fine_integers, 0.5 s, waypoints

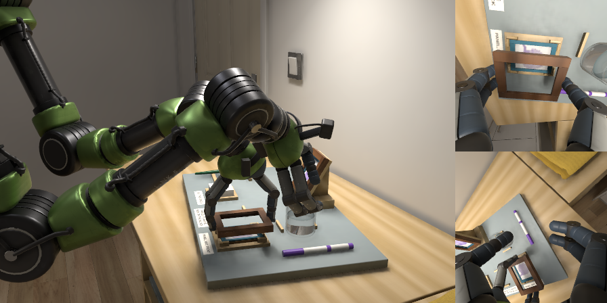R 641 -190 1020, 50 3 -87, -42 -86 -27, 54, tips 0 -36 133, 12 35 135, -12 35 135. L 545 -68 931, 0 0 -100, 100 -1 0, 99, tips 0 57 145, 12 -59 147, -12 -59 146. Base. Camera 384 -812 1310, 17 94 -30, 98 -18 -2
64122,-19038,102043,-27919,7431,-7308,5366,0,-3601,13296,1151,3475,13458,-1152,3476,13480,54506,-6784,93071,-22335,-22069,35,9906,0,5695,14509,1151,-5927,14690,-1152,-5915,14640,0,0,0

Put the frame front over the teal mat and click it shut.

64118,-19023,102052,-27919,7431,-7310,5381,0,-3595,13303,1151,3485,13449,-1151,3552,13538,54527,-6659,92882,-22343,-22101,42,8415,0,983,13832,1151,-1941,14402,-1152,-1823,14343,1,-3,0
